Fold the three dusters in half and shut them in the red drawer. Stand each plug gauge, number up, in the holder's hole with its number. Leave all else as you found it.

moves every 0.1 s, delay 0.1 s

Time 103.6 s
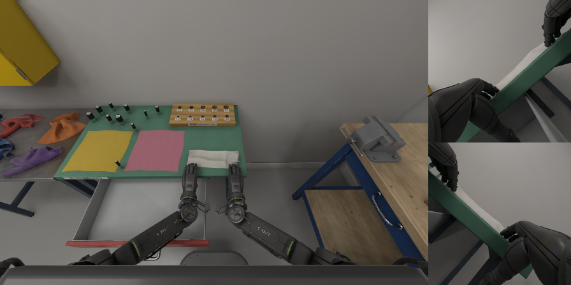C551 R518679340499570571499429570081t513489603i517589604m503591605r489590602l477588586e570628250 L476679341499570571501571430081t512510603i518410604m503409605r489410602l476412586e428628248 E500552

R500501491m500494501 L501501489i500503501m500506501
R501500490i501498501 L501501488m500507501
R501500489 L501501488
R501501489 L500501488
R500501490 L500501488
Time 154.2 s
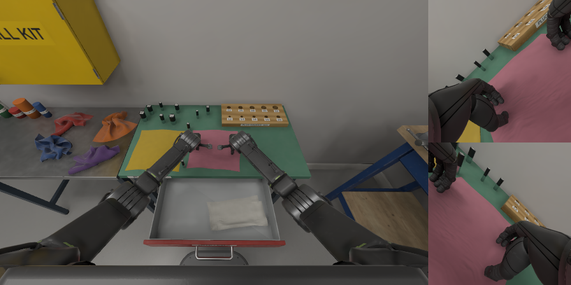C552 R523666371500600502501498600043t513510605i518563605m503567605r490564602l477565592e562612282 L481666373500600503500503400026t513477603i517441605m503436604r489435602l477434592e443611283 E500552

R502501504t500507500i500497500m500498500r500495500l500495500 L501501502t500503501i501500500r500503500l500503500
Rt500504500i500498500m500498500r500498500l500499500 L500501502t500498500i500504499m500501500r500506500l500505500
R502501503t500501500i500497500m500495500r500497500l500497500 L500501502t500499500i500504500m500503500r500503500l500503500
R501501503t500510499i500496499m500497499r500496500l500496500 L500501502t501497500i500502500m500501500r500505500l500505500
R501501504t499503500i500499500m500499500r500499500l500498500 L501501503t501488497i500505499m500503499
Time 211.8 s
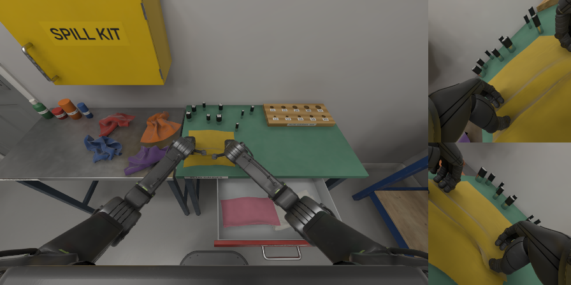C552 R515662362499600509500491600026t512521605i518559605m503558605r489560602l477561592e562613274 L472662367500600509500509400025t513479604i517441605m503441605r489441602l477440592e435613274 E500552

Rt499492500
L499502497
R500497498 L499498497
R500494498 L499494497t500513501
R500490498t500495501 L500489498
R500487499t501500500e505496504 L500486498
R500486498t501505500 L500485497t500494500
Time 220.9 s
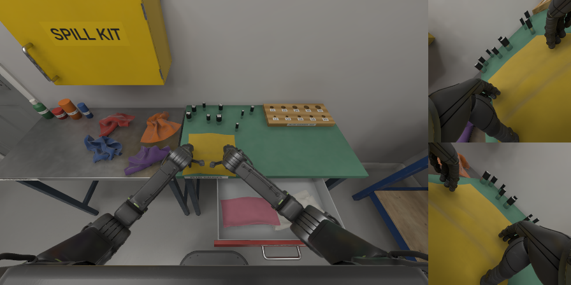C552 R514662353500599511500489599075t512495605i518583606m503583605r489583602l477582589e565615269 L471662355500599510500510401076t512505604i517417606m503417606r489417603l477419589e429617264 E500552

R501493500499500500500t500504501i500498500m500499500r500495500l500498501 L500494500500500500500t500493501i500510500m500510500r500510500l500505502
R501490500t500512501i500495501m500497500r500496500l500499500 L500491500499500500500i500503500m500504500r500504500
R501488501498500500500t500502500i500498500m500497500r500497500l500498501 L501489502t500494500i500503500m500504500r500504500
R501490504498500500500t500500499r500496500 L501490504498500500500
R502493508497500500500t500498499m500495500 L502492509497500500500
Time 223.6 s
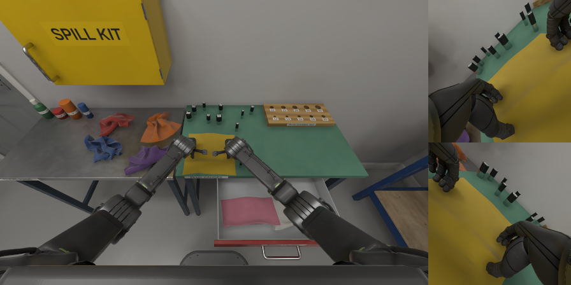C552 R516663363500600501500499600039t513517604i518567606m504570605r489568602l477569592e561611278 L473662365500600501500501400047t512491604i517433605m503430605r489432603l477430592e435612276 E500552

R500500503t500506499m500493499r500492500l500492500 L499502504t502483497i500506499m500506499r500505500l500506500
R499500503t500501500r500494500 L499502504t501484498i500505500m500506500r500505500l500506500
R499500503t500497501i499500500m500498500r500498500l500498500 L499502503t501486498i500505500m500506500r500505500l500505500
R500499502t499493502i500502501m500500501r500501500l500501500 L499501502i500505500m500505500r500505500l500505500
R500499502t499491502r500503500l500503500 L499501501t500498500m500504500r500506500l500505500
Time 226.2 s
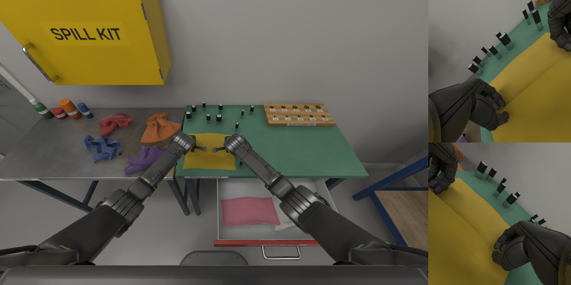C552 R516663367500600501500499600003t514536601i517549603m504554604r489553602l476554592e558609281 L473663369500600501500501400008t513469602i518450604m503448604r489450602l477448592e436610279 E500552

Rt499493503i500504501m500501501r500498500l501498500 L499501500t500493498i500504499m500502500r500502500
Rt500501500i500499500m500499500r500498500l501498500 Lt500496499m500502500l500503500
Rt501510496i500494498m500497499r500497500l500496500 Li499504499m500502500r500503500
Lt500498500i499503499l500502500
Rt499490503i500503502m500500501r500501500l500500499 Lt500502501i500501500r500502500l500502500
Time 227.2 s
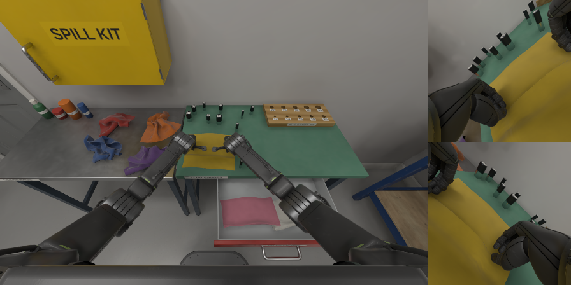C552 R516663367500600502500498600008t513531604i518551605m504551605r489552602l477553592e558609281 L473663369500600502500502400000t513464602i517453604m503451604r490454602l477453592e437610279 E500552

Rt499493502
hold
Rt499493502
hold
Rt499490501i500503500m500503500r500503500l500503500 Lt499504501m500499500
R500501497502500500500t499489501 L500501496502500500500t499506502i500497501m500498501r500498500l500498500
R500500495504500500500t499489501 L500501494503500500500t499508502i500496501m500496501r500494500l500494500
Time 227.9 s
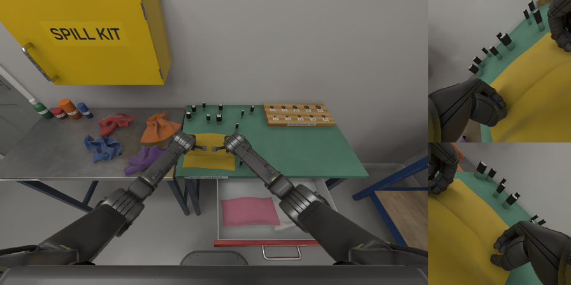C552 R515662367500600502500498600011t513529604i518552606m504552605r489552602l477554592e558609281 L473663369500600502500502400001t513465603i518452605m503452605r490455602l477454592e437610279 E500552

R501500494t500489501i500502500m500502500r500502500l500502500 L500501494504500500500t499511502i500493501m500493501r500491500l500491500
R501501493t500488501i500503500m500503500r500503500l500503500 L500501494t499510502i500496500m500496500r500493500l500494500
R501501494m500502500 L500502494t499515502i500493500m500493500r500493500l500493500
R501501495t500489500i500503500m500503500r500503500l500503500 Li500498500m500498500r500497500l500497500
R501501495 L499502494t500518502i500496500m500496500r500495500l500495500
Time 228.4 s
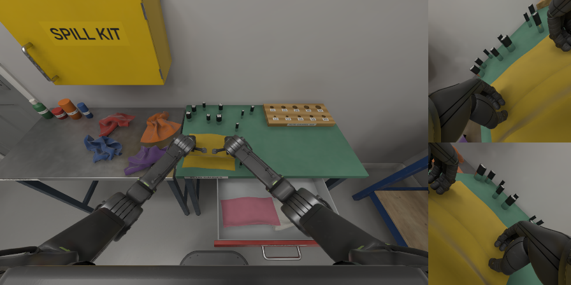C552 R515662366499600505500495600023t512521604i518556606m503556605r489557602l477558592e559610279 L473662368500600506500506400010t513468603i518446605m503446605r489446602l477445592e436611277 E500552

R501501494t500489500i500503500m500503500r500502500l500503500 L499502494t500518502r500497500l500497500
R501501494l500502500 L499502494t500521502i500497500m500497500r500496500l500496500
R501501494t500491501i500503500m500502500r500502500l500502500 L499502494t500520501m500498500
R501501495t500493501r500502500 L500502494t500521501i500497500m500497500r500497500l500497500
R500501495t500493501i500502500m500502500r500503500l500503500 L500503493t500521501i500497500m500497500r500497500l500497500
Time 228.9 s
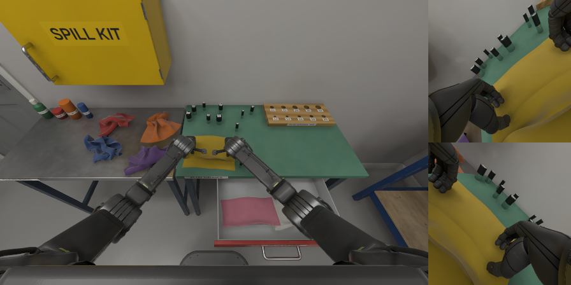C552 R516662365499600505500495600033t513515604i518560606m503560605r489560602l476562592e560611278 L473662367500600506500506400026t513479603i518441605m503441605r489440602l477438592e435612276 E500552

R500502495t500493500m500502500 Lt500519501i500497500
R500502494t500491500i500502500m500503500r500503500l500503500 L500503493t500519500i500497500m500497500r500497500l500497500
Ri500502500 L499503493t500518500r500498500
R500501494t500490500i500503500m500503500r500503500l500502500 L499503493t500519500i500497500m500497500r500498500l500497500
R501501494t500490500 L499504493i500498500
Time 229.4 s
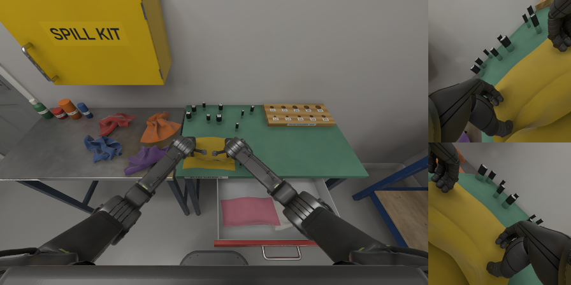C552 R516662364500600505500495600036t513515604i518563606m503563605r489564602l476566592e560611277 L473662366500600506500506400038t513487604i518437605m503437605r489436602l477434592e435612275 E500552

R501501494t500489500i500503500m500503500r500502500l500503500 L499504493t499517499i500497500m500497500r500497500l500498500
R501501494 L500504493m500498500r500498500
R500501495m500501500r500501500 L500504493i500499500
hold
Rt500495500 Lt500513500
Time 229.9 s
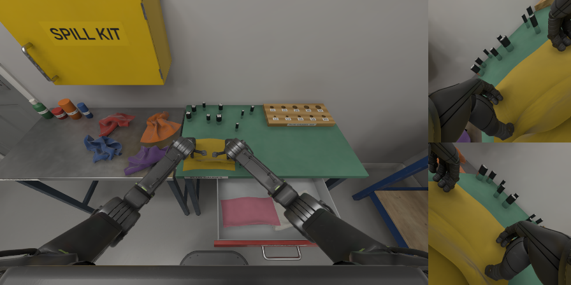C552 R516662362500600505500495600045t513509604i518566606m503567605r489566602l476569592e561612276 L473662365500600506500506400045t512491604i518434605m503433605r489434602l477432592e434613274 E500552

L499504496t500512500
Rt500496500 Lt500510500
Rt499497501 Lt500510499
Lt500509499
R500501498t499494500i500503500m500503500r500504500l501503500 L499503497t500513499i500496500m500497500r500496500l500496500
R500498498 L499500497t500513499
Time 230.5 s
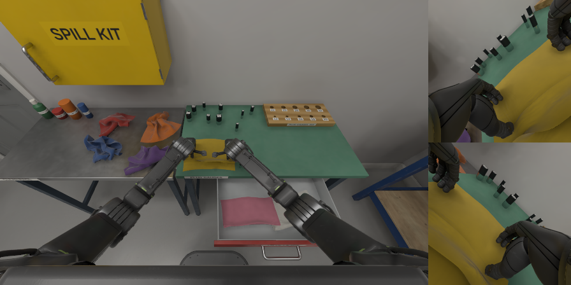C552 R516662362500600505500495600044t513510605i518566606m503567605r489567602l476569592e561612276 L473662364500600506500506400044t513490604i518434605m503433605r489433602l477432592e434613274 E500552

R500494498t500493499i500503500m500503500 L499496497i500497500
R500490498l500501500 L499492497
R500486498t500496500i500504500m500504500r500504500l500504500 L500488497t500512498i500495500m500494500r500495500l500497500
R500486497t500496500i500509500m500509500r500508500l500507499 L500486496500500500500t500505500i500492500m500491500r500492500l500494499
R501488495m500508500 L500488494t500498501
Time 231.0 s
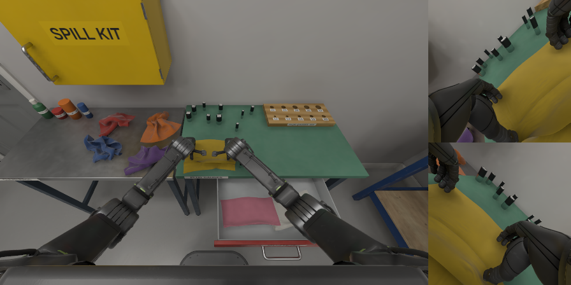C552 R516667367500600505501495600055t512503604i518570606m503570605r489571602l477573592e561619280 L473667369500600506499506400061t513503603i518429605m503430605r489429602l477427592e433620279 E500552

R501491491l500504499 L500491490499500500500t500495502i500496500r500496500l500496498
R501494486499500500500 L500494486t500495501
R500496483 L500497482499500500500
R500498481e508503492 L500498480499500500500
R500500480499500500500 L500499480498500500500
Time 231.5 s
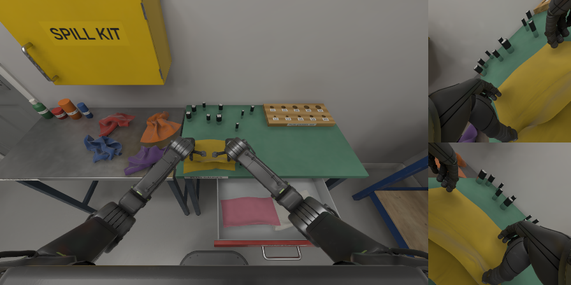C552 R516657358500600504500496600066t512500604i518578606m503578605r489578602l477580590e564613274 L473657360500600505500505400065t513500605i518422606m503422605r489422602l478423591e431614271 E500552

R500501482498500500500 L500501481
R500505485 L500504485
R500508489 L500508489
R500512493 L500511494
R500513497 L500513496
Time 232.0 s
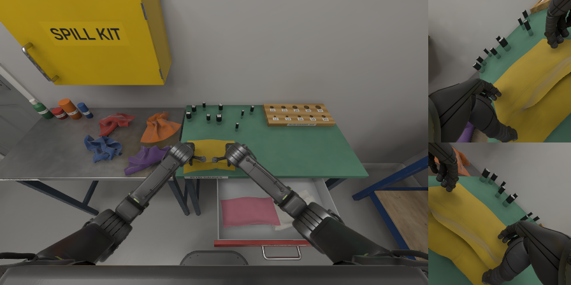C552 R516658352500600503500497600066t512500604i518578606m503578605r489578602l477580590e566614271 L473658354500600503500503400065t513500605i518422606m503422605r489422602l478423591e429616267 E500552

R500513498 L500514498
R500512499 L500512498
L500508499
hold
hold
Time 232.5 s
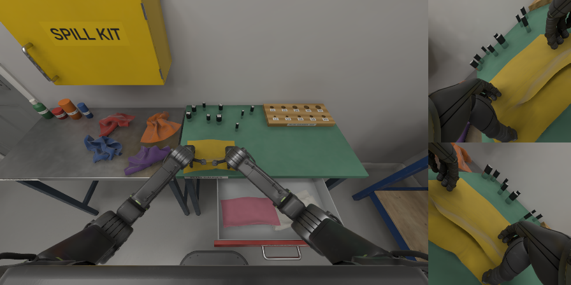C552 R516663352500600502500498600066t512500604i518578606m503578605r489578602l477580590e565615270 L473662354500600503500503400065t513500604i518422606m503422605r489422602l478423591e430616266 E500552

R500501499
hold
Rt501500500
Rt501498500i500502500m500502500r500503500l500501499 Lt500502500i500498500m500498500r500498500l499495498
R500501500 L500503500
R500501502t501496500i500503500m500503500r500503500l500502499 Lt500504500i500497500m500497500r500497500l499495498
Rt501495500r500502500l500503499 L500503501t500505500m500497500r500497500
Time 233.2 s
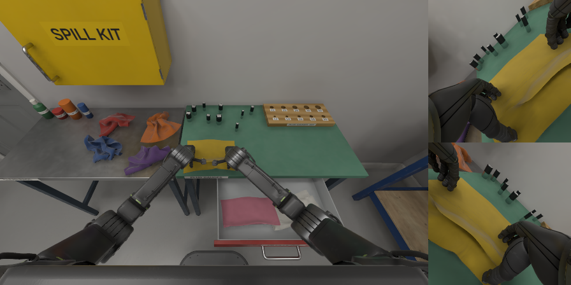C552 R516663352500600502500498600067t512500604i518580606m503580605r489580602l477580589e565615270 L473662354500600502500502400067t512500604i518421606m503421605r489420602l477421590e430616267 E500552

R500501502t501494500i500502500m500503500r500502500 L499503501t501505500i500498500r500497500l500497499
R500501502t501493500i500502500m500503500r500503500l500502499 L499503501500500500500t501507500i500497500m500497500r500497500l500497498
R500501502t501492499i500503500m500503500r500503500l500502499 L499504501t501507499i500497500m500497500r500497500l500497498
R500501502t501492498i500503500m500503500r500503500l500502499 L500504501t501508498i500497500m500497500r500497500l499497498
R500501502t501491497i500503499m500504500r500504500l500503499 L500504501t501510496i500497499m500496500r500496500l500498499
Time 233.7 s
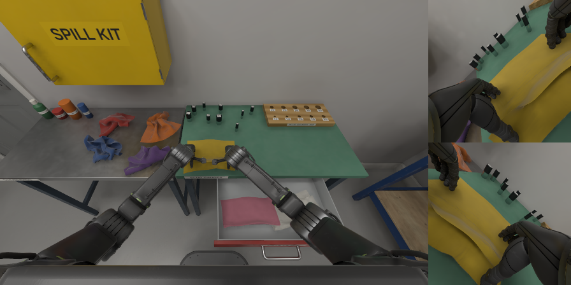C552 R516663353500600502500498600076t513496605i518584606m503584605r489584602l477584588e565615271 L473663355500600502500502400075t513503605i518416605m503416605r489416602l477417588e431616267 E500552

R500501502500500500500t501492497 L500503501t501510496l500499500
R500501502t501492497i500503499m500503500r500503500l500502499 L500503502t501510496i500498499m500494500r500497500
R500501503t500494497m500504499r501503500l500502499 L500503503t501509497i500496499m501492500r500497500l500498499
R500501504t499500500m500505499 Lt500502500m501491500l500498499
Rt499504502m500505500r500501500 L500503503499500500500t499497502m501489500
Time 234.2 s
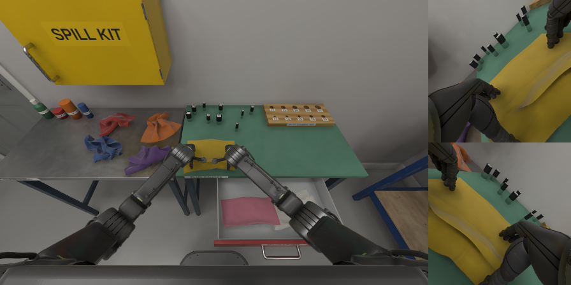C552 R516663354500600502500498600081t514486602i518586605m503586606r489589602l477586587e564614272 L473663356500600503500503400081t513514601i518415606m503416605r489411602l477414587e431616268 E500552

Lt499495502i500498499m500488499
Rm501503500 Lm500487499
Rt500503501 Lt500496501m500488498
Rt500503501m501501500 Lm500490498
Rt500504501 Lt500495502
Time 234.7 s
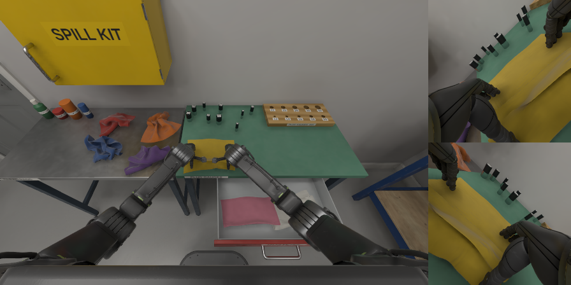C552 R516663355500600502500498600081t513487602i518589604m503591605r489590602l476588586e564614273 L473663357500600503500503400081t513514602i518414605m503410606r489410602l477413586e432616269 E500552

Li500496499m500498499
Rm500499500 Lt500494502i500495498m500506501
Rt500503501 Lt500494502i500494498m500508501
R500499500498500500500 L499501500498500500500t500493502
R500497500496499500500t499503501 L499499500496500500500m500505501
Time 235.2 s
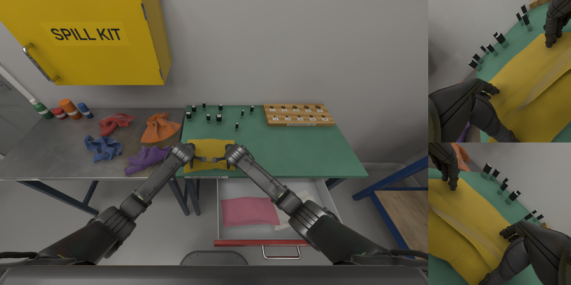C552 R516663355500600502500498600081t513489603i518589604m504591605r489590602l476588586e564614272 L473663357500600502500502400081t512513602i518411604m503406604r489410602l477412586e432616269 E500552

R500495500494499500500t499504501 L499497500494500500500t500492502i500501500m500506501
R500493501492500500500t500501501m499499500 L499495500492500500500i500502501
R500493501490500500500t500499500m499498500e497491515 L499494500491500500500t500499501m499507502e501492515
R499493501489500500500t500498500m500499500e498488518 L500494500489499500500t500503499m499507502
R499495501489500500500e499487520 L500495500489499500500t500504499m499507502
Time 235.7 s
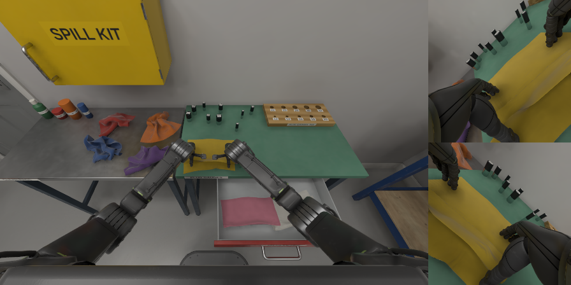C552 R516662355500600494500506600081t512491604i518589604m503590605r489590602l476588586e563613274 L473662356500600495500495400081t513506604i517410604m504408604r489410602l477412586e432614271 E500552

R500495501489500500500t500499500e498486520 L500496501489500500500
R501498501492500500500e498489515 L500499500491500500500t500502500m500505501
R500501500 L500502500
R500503499
R500503499499500500500 L500504498
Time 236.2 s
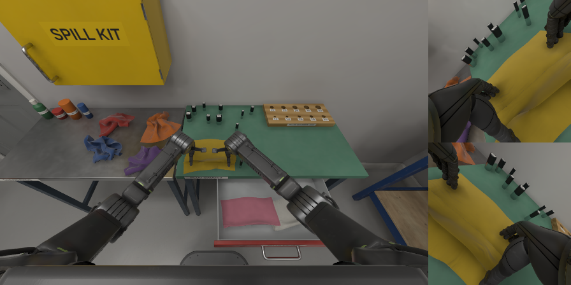C552 R516661355500598482500518598081t512490603i518589604m504590605r489590602l476588586e563609280 L473661357500599484500484401081t512510603i517411604m503410605r489410602l477412586e433611276 E500552

L500504498498500500500
hold
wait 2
R500502501 L500504500m501505502
R500502503 L500504502
R500502505m500500501 L500504504
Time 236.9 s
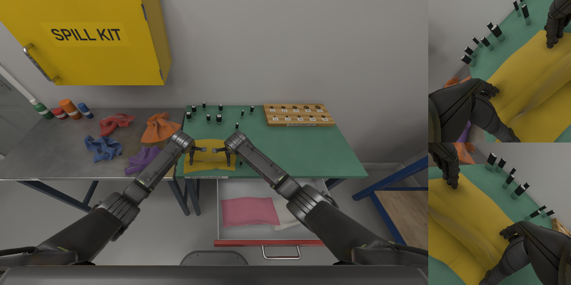C552 R516661356500598482500518598081t512490603i518589604m504590605r489590602l476588586e563608281 L473661357500598483500483402081t512510603i517411604m503410605r489410602l477412586e434611277 E500552

R500502506e499494509 L500504505e500495509
R500502508e500492511 L500504506e499493511
R500502509e500491512 L500504507m501500501e498492512
R500502510m500506500 L500504508
R500502510m500510500 L500504509m501495500
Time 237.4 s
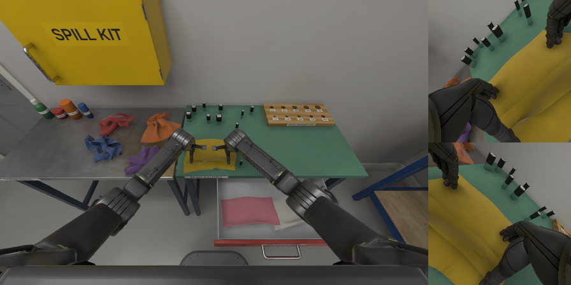C552 R516661359500598482500518598081t512490603i518589604m503582606r489590602l476588586e563606284 L473661360500598483500483402081t512510603i517411604m503418606r489410602l477412586e434609280 E500552

R500502510m500512499 L500504510m501491500
R500502511m500514499 L500504510m501487499
R501503510m500515498 L500503511m501483499
R501503511m500516497 L500503511m500479498
R501503510m500517496 L500503511m500477497
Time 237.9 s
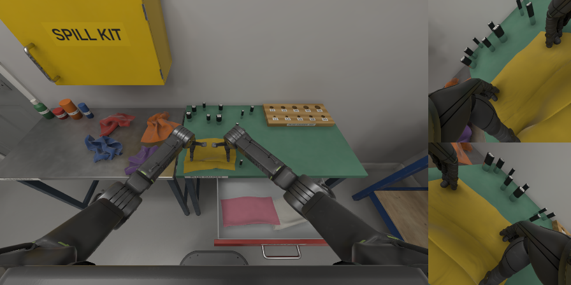C552 R517663361499598482501518598081t512490603i518589604m503583607r489590602l476588586e562606285 L475663363499598482499482402081t512510603i517411604m504424606r489410602l477412586e436609284 E500552

R500503510m500517496 L500504510m500475496
R500503509m500515496 L500504510m500473495
R500503508 L499504508m500474495
L499504506m500474494
Rm500507499 Lm500475494
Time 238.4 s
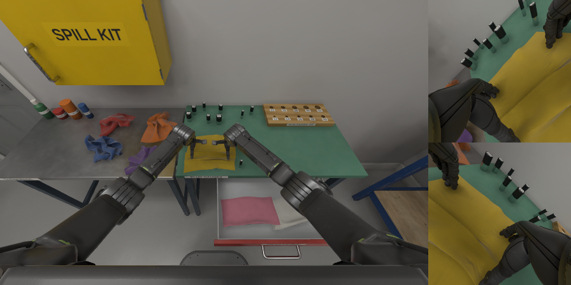C552 R517663364499598482501518598081t512490603i518589604m503595604r489590602l476588586e559605287 L475663366500598482499482402081t512510603i517411604m504414606r489410602l477412586e437608286 E500552

R501502503m500505499 Lm500477493
Rm500504500 Lm499479493
Rm500503500
Rm500502500 Lm499487496
Lm499492498
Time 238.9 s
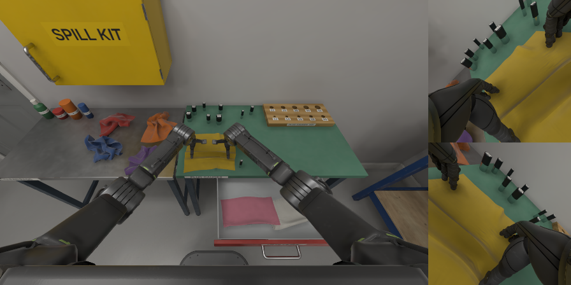C552 R517663364499598482501518598081t512490603i518589604m504593605r489590602l476588586e559605288 L475663366500598482499482402081t512510603i517411604m503400602r489410602l477412586e438608286 E500552

R500503500m499502499 Lm500495499
R500503501 L500503501m500498500
R500503502m499501500 L500503502m500500501
R500502504 L500503502m500501501
R500502506m499501500 L499503502m500503501
R500502507 L499504503m500504501
R501502507 Lm500505502
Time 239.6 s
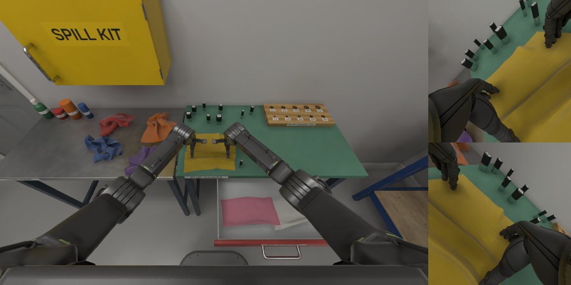C552 R515661367500598482500518598081t512490603i518589604m503589605r489590602l476588586e558602290 L473661368500598483500483402081t512510603i517411604m503402603r489410602l477412586e437605286 E500552

R501502508m500505500 L499503503m500506502
R501502508m500507500 Lm500506502
R501502508m500509500 L500504502m500506502
R500502507m500511499 L500504502m500506502
R500502506m500513498 Lm500506502
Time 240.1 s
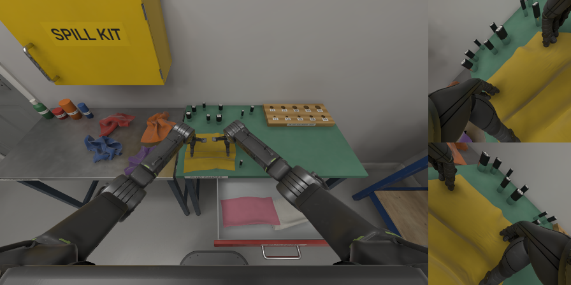C552 R516661370500598482500518598081t512490603i518589604m503583606r489590602l476588586e556600292 L473661369500598483500483402081t512510603i517411604m503407604r489410602l477412586e438604287 E500552

Rm500514498 Lm500506502
Rm500515497
Rm500515497 Lm500506502
Rm500515497
hold
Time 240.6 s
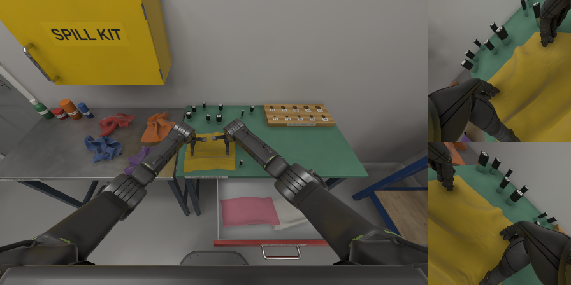C552 R515661371500598482500518598081t512490603i518589604m503588605r489590602l476588586e554599293 L473661370500599483500483401081t512510603i517411604m503409605r489410602l477412586e438604288 E500552

Rm500512497
hold
R501502500t500503501i499497501m500499500r500497500l500498501 L499503498t500496501i500503501m500507501r500504500l500502501
R501500500500500500500t500504501i499498501m500496501r500494500l500496502 L499501498499500500500t500492502i500502501m500503501r500506500l500504502
R501497499501500500500t500514503i499493502m500492501r500494500l500496502 L499499497t500482503i500507502m500505501
